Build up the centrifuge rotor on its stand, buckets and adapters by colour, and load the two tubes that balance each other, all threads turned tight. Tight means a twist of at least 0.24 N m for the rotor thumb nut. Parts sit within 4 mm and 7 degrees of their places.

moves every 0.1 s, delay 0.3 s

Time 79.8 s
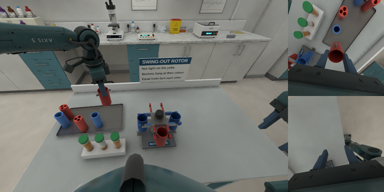C543 R592576287500600500507500400053e634543228 L458580341499600500461499592045e402513289

L567500497500520500500
L567500498500520500500
L565500498500519499500
L557500498500516499500
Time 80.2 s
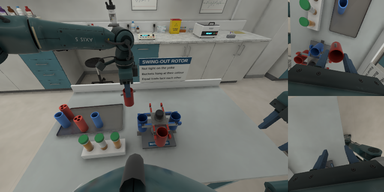C543 R592576287500600500507500400053e634543228 L487580340499600500489500599045e422514298

L542500498501512500500
L525499499501508500500
L510499500
hold
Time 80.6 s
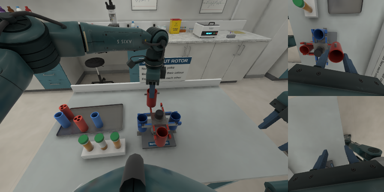C543 R592576287500600500507500400053e634543227 L512580339500600499515501599045e444517302

hold
hold
hold
hold
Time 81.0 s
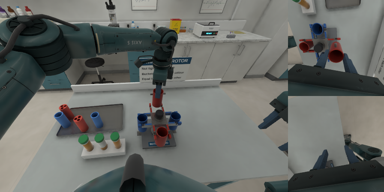C543 R592576287500600500507500400053e634543227 L516580339500600500520500598045e451519302

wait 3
L500510501
L499521501e501507502
L499532501
L500536500
L500536499500501500500
